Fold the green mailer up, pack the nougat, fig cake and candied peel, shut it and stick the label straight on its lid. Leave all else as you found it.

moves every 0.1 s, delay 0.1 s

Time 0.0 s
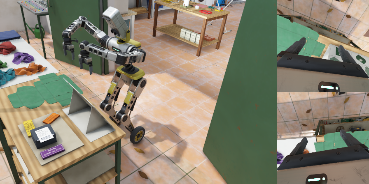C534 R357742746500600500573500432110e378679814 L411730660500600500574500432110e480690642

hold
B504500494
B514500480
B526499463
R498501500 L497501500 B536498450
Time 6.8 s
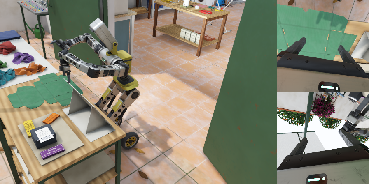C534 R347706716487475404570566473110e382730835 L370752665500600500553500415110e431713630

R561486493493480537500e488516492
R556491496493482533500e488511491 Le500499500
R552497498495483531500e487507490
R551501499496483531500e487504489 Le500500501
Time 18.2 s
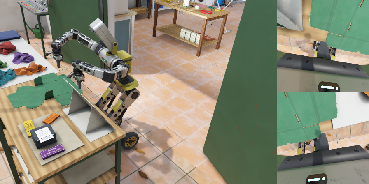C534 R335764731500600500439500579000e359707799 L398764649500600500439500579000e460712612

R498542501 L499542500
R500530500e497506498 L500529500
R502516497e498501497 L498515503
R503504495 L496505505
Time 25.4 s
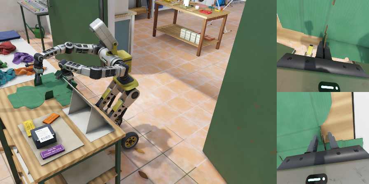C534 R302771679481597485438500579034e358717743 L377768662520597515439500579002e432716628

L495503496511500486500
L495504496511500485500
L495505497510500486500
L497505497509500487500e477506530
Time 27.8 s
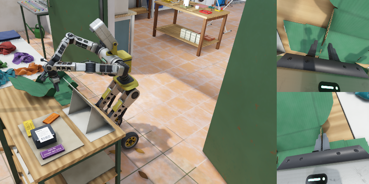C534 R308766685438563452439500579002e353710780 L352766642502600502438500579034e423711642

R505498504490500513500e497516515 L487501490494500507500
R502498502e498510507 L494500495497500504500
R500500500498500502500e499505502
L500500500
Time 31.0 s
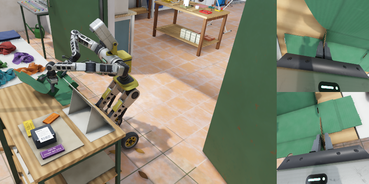C534 R345771713445571457438500579003e360711805 L347766639493600495439500579002e423711642

R499500500501500499500
R497500499505500494500
R496499498509500490500
R496499498511500488500
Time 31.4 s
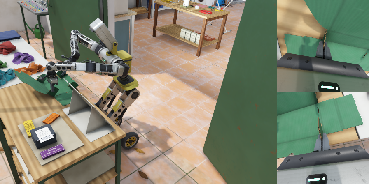C534 R344771713450577460438501578002e360708803 L347766639493600495438500579002e423711642

R496500497511501487500
R495500497511501487500
R495501497511500487500
R496501498511500487500
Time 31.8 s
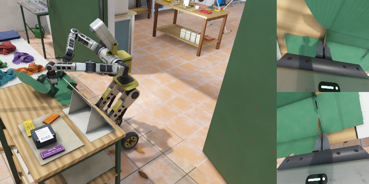C534 R342770711467591473438501578002e359704795 L347767638493600495438500579002e423711642

R496502498511500487500 L500499499498500501500
R496502498511500487500 L502499500494500506500
R496502498511500487500 L504500502490500511500
R496503498511500487500 L506500503489500513500
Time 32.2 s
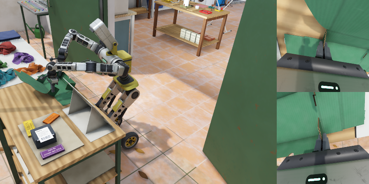C534 R341770710486598488438501578002e357704786 L348767639488599490438500579003e428706638

R495503498512500487500 L506500503489500513500
R495504498512500487500 L506500503489500513500
R496504498511500487500 L506501504489500513500
R496504498511500488500 L506502504489500513500
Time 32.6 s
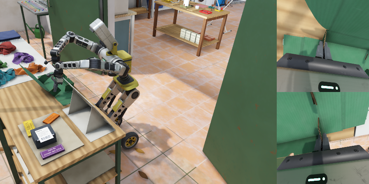C534 R339771708507600504438501578002e355706773 L350767641469592475438500579003e435698635

R496504498510500489500 L506503503489500513500e509492497
R498503499506500493500 L506503503489500512500e506499494
L505504503490500512500e503502495
L505504504489500512500e500501499
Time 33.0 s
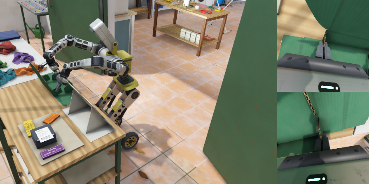C534 R338771707520597515438500578002e354709765 L353768643452579462438500578002e438696633

R500502501501500499500 L505504504490500512500e498504499
L502504502494501507500e498508496
R500502501 L500504500e499508495
Le499506497
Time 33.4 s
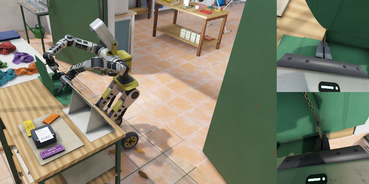C534 R338771707520597516438500578002e354709765 L355769644441567454438500579002e438698632

hold
hold
hold
R500502501500500500532
hold
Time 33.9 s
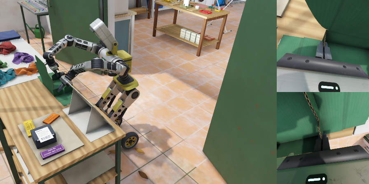C534 R338771707520597516438500578002e354709765 L355769644441567455439500579002e438698631

hold
hold
R499488501
R498467504499499500500
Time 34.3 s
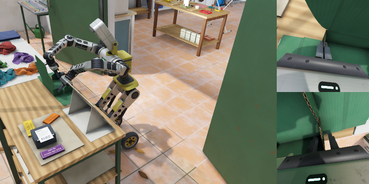C534 R338771708521597516438500578034e354709765 L355769644441567455439500579002e438698631

R490460510495499499491
R476471518490500499500e501492524
R464484524487502499491e499500529
R459490526485502498500e498507528
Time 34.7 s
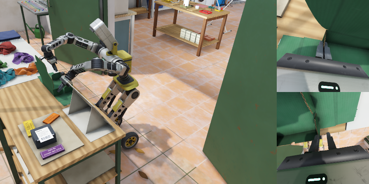C534 R330757714521598506438509578016e355705775 L355769644441567455439500579002e438698631

R458493526484501498492 L500503500500500501500
R459494526485502499500 L500503499502500502500
R461499526485502499494 L501503499503500503500
R463509525485501497500 L501503498504500504500
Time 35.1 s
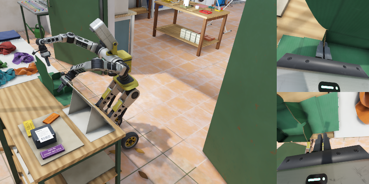C534 R312754726524595482441529575000e354711783 L355769644440567456439497579002e439699630

R471523521487501496500 L501503498505500504500
R483538514491501496500 L501503498504500504500
R492542507494500496500 L500503499503500502500
R498536501 L500503500501500501500
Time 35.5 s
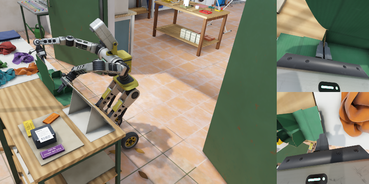C534 R302766734529589465444546569000e351722783 L355769643437566460439489578002e442700627

R500524499
R500510500
R500502500
hold
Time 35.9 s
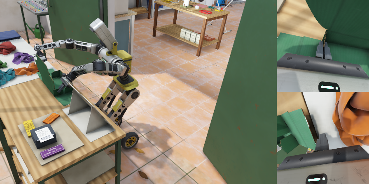C534 R301775734530588464444547568000e351725783 L355769643436566460439488578002e442700627

hold
R505500493
R510501487
R511499487
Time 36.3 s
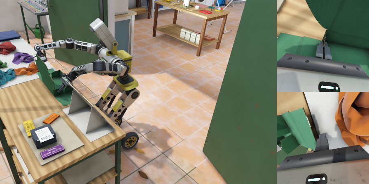C534 R304775731530588464444547568000e351724785 L355769643436566460439488578002e442700627

R509496490 L499503500499500499500
R506493492498501499500 L499503501497500498500
R505490491497500497500 L498503503495500496500
R506488491496499497500 L497504504495500496500
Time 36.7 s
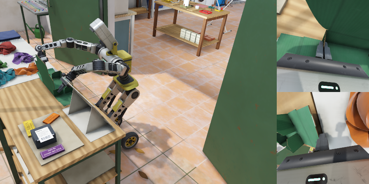C534 R306772728531587462445549568000e351723786 L355769643440567457438495579002e440699629

R507485490496500497500 L497504503496500497500
R508481489496500496500 L498504503
R510478487495500496510 L499504502499501500500
R512477484493501497500e502492505
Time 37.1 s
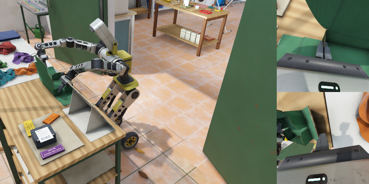C534 R310764723535583456448556564000e352721786 L355769644442567454438500578002e438699631

R513479483493502498530e503493509
R514482482495503500500e503493510
R515485481496503501540
R517489478497503502538
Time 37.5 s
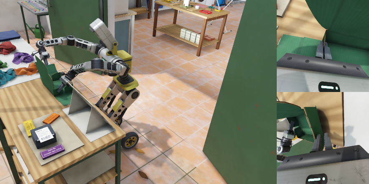C534 R317755715534579448450562561040e353718790 L355769644442567454438500578002e438699631

R518493477498503503525
R515500481498502502500
R512507485498501501503
R512509485
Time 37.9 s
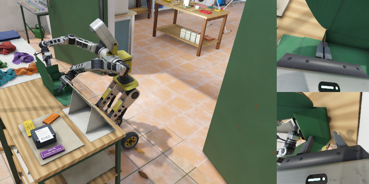C534 R323755707530578445450562561068e354717792 L355769644442567454438500579002e438699631

R513509483500500500504
R513512483
R513516483500500500504
R513517483501500501500
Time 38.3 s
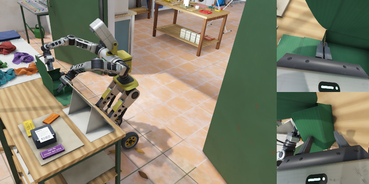C534 R329760700529578445450562561075e353719790 L355769644442567454438500578002e438699631

R513516484502500501500
R508516490504500503500
R503516496505500504492e500494494
R499513500507500506500
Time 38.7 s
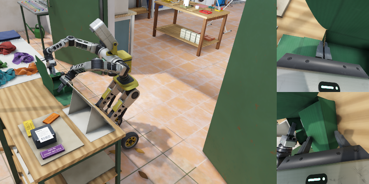C534 R333766695526582448448557564069e352718787 L355769644442567454438500578002e438699631

R498512501510500508488
R498511501512500509500
R499511501512500510490
R497510503513500510488
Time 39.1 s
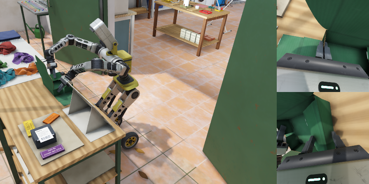C534 R332770696514592463442538572049e353713782 L355769644442567454438500578002e438699631

R498509503513500510490
R496508504512500510490
R496506504512500510490
R496505505513500510490
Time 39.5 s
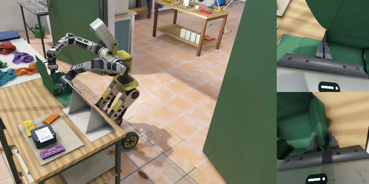C534 R331773698499598481437514577030e354708776 L355769644442567454438500578002e438699631

R497503504512500509490
R496503504507501505473
R496505504502500501500
R496504504496500496500
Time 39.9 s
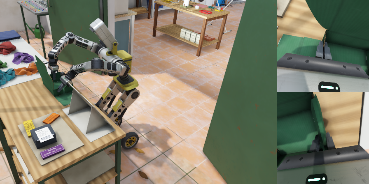C534 R330773699492599490437503578020e355705772 L355769644442567454438500578002e438699631

R496503504491500493500
R497503503493500494500
R498503502
R498503502502500501500
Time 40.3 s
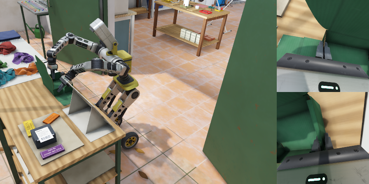C534 R329773700499598482437513577014e354708777 L355769644442567454438500579002e438699631

R497504502505500504500
R498505502507501505500
R497506502507500505500
R498506502505500503500 L499504500
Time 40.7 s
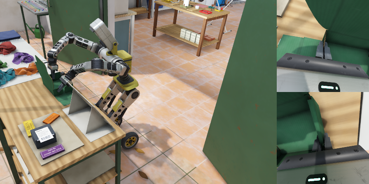C534 R329773700492599491437502577010e355706773 L355769644442567455438500579002e438699631

L499504500499500500500
hold
hold
R500508501505500503500
R501510502509501507500e504492483
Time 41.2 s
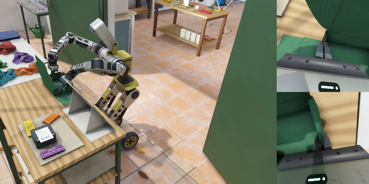C534 R329773700490599493437499578009e355705771 L355769644442567454438500579002e438699631

R501512502513501510500
R501513501515500511500
R502513500510500508500
R503513500505500503500
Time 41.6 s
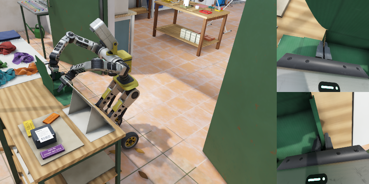C534 R328773701479598506438482577016e357701765 L355769644442567454438500579002e438699631

R503512499499500498500
R503510499494500494500 L499504500499500500532
R503508500492500492500
R502506500493500493500 L499501500
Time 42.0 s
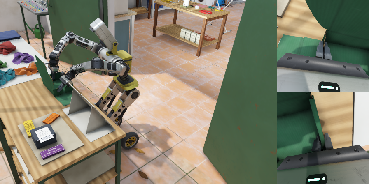C534 R329773700486599497437493578011e355704771 L355769644442567454438500579026e438699631

R501505501497500497500 L501489502
R501505501 L503474504e510484503
L504466504e513480504
R499505502 L506469504501500500495e514483501
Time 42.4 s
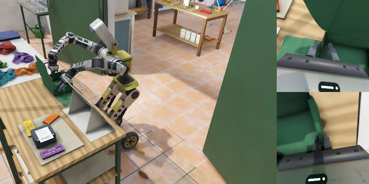C534 R329774700490599492437500578009e355705772 L356762645442567454438500579034e442694632

R489506509501496499500 L512482501507500497500e518491492
R477506517501491499500 L519494498513500494495e523499484
R471506520501490499500 L521500498516500493500e525503481
R470506521501490499500 L522500499517500493495
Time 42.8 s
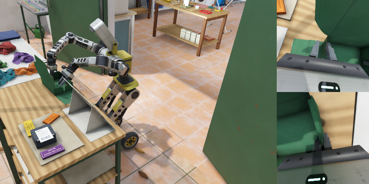C534 R323774704491599491430500571009e354707776 L363755645446576463438493578024e451692626

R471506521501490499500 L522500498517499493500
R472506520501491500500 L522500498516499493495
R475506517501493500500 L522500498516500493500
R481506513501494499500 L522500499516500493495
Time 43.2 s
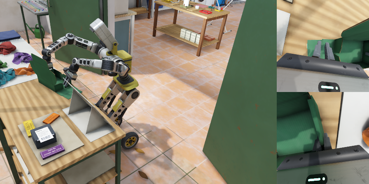C534 R311774712493599490420500560009e353711778 L373754645454587484436480574014e462696618

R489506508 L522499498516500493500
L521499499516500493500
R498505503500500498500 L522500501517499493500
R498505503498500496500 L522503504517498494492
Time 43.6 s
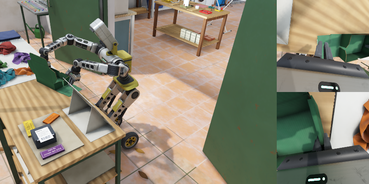C534 R307774714493599489417500556009e353712778 L383754644464593507433469568008e471702613

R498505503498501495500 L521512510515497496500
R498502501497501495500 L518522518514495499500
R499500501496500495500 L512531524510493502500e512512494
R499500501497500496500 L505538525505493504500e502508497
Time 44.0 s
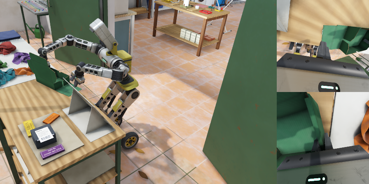C534 R307775715500599486418508556011e352715779 L392761650466591525428457555000e478709609

L501535517502496503500e496508498
R500500500499500499500 L500528507e494508498
L499516502e495505499
Le499502499
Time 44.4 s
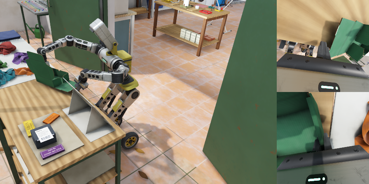C534 R307775715503599483418512556009e352715779 L392774656462589526427454550000e476711609

hold
hold
L494501504
L488501509
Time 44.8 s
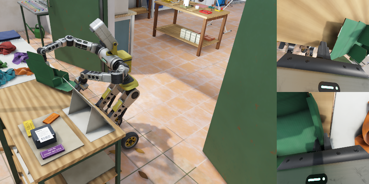C534 R307775715503599483418512556009e352715779 L391775657462589526427453550000e474711609

R500500500500500500500 L486499510
R500500500501500501500 L488496508501500501500
R501500499502500504500 L491492506502500502500
R502500498503500505500 L493489504502500503500
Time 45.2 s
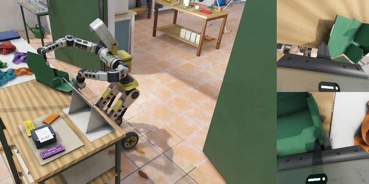C534 R306775715500599486418508557009e352714779 L386773660461588527427452550000e469710610

R503500497503500505500 L493487505502500504500
R503500498503500504500 L491485506503500505500
L489481508503500505500
L487478509503500506510e498492503
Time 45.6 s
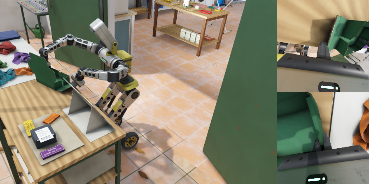C534 R307775715493599490418500557009e353712779 L383766663455584531431446548000e469709610

R500500499 L484477511503499507500
L483479512501498507528
L481481513499497505500
R501500500500500500500 L479484514498497503520
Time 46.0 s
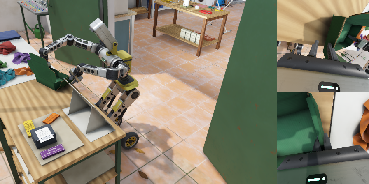C534 R307775715494599490418500557009e353713778 L375757668447579531435439545030e465704613

L476489516497498502500
L476493516497497502515
L480500514498497502500
L484507511499498502503
